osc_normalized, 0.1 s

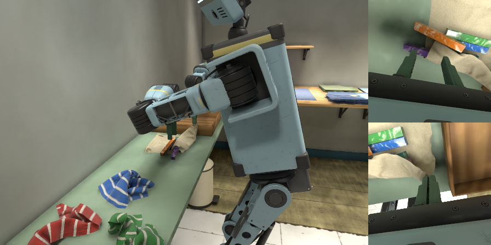R 299 -300 102, 0 1 -100, 0 -100 -1, 2. L 356 -96 96, 0 1 -100, -1 -100 -1, 50. Base. Camera -40 988 548, 28 -90 -32, -96 -28 -3

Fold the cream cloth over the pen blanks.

[0.000, 0.000, 0.000, 0.000, 0.000, 0.000, 0.95, -0.004, 0.008, -0.002, -0.013, -0.005, -0.081, 0.32, 0.000, 0.000, 0.000]
